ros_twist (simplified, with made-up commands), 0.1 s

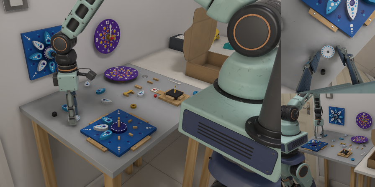R 563 158 23, 0 -1 -100, -80 60 -1, 58. Camera -173 578 562, 60 -64 -48, -72 -70 2

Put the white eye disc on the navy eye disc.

twist: {linear: {x: -0.003, y: 0.003, z: -0.001}, angular: {x: 0.00, y: 0.00, z: 0.00}}
gripper: {position: 0.035}
